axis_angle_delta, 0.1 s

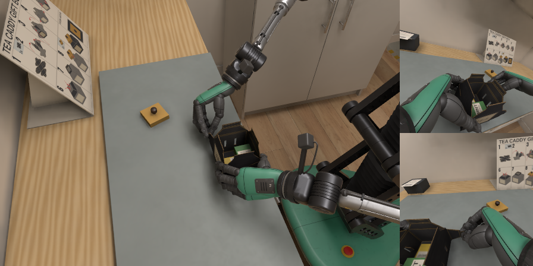R 563 -88 59, 18 62 -77, 96 -29 -1, 0, tips 15 43 123, 22 52 126, 4 50 124, -12 47 122, -27 49 109. L 517 33 75, -1 -82 -57, -100 1 0, 92, tips 15 9 124, 21 -99 125, 4 -97 126, -12 -98 122, -28 -93 108. Base. Camera 712 455 742, -14 -62 -77, -97 25 -2

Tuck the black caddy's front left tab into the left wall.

right position: 1.3 0.5 0.0; rotation: 0.00 0.00 -1.00 7.0; thumb: 0.2 1.2 -0.5; index: -0.2 -1.1 -0.4; middle: 0.0 -0.2 -0.1; ring: 0.0 0.0 0.0; little: 0.0 0.0 0.0
left position: -0.1 0.0 -0.4; rotation: 0.21 0.98 0.04 0.4; gripper: 7.7; thumb: -0.2 -1.6 0.3; index: -0.2 1.0 0.1; middle: 0.0 0.8 0.0; ring: 0.0 0.1 0.0; little: 0.0 0.0 0.0
base: 0.0 0.0 0.0
